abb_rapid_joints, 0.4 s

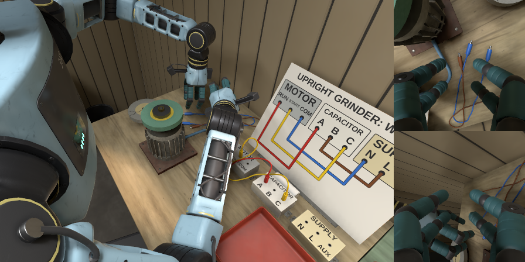R joints 28 5 -54 93 39 -34 141, 482 196 1003, 41 86 -31, 27 -44 -86, 27, tips 19 -22 131, 19 21 131, -19 22 131, -19 -21 131. L joints 75 65 -91 109 86 -84 -57, 406 283 929, -15 -1 -99, 19 98 -4, 35, tips 19 26 131, 19 -26 131, -19 -25 131, -19 25 131. Torso joints 763. Base. Camera 216 -342 1453, 22 66 -72, 95 -33 -2
T_ROB_R: MoveAbsJ [28.1,5.1,-53.6,93.1,39.4,-34.2,140.8], vmax, fine, tool0;
T_ROB_R: g_MoveTo 27.2;
T_ROB_R: Set_thumb [18.6,-21.9,130.8];
T_ROB_R: Set_index [18.6,21.5,131.0];
T_ROB_R: Set_middle [-18.6,21.7,131.5];
T_ROB_R: Set_ring [-18.6,-21.2,131.3];
T_ROB_L: MoveAbsJ [75.4,65.0,-91.4,108.6,85.8,-84.2,-57.1], vmax, fine, tool0;
T_ROB_L: g_MoveTo 34.9;
T_ROB_L: Set_thumb [18.8,25.5,130.9];
T_ROB_L: Set_index [18.6,-25.6,131.0];
T_ROB_L: Set_middle [-18.6,-25.3,131.1];
T_ROB_L: Set_ring [-18.6,25.4,130.9];
Set_torso [763.5];
Set_base [0.0,0.0,0.0];

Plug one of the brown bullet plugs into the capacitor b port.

T_ROB_R: MoveAbsJ [28.1,5.1,-53.7,93.2,39.5,-34.2,140.8], vmax, fine, tool0;
T_ROB_R: g_MoveTo 26.8;
T_ROB_R: Set_index [18.6,21.5,130.9];
T_ROB_R: Set_ring [-18.6,-21.2,131.2];
T_ROB_L: MoveAbsJ [71.4,61.6,-93.2,101.5,86.4,-84.4,-52.6], vmax, fine, tool0;
T_ROB_L: g_MoveTo 35.0;
T_ROB_L: Set_thumb [18.8,25.9,130.9];
T_ROB_L: Set_index [18.6,-25.7,131.0];
T_ROB_L: Set_middle [-18.6,-25.6,131.2];
T_ROB_L: Set_ring [-18.6,25.8,131.0];
Set_base [-0.1,-0.2,0.0];
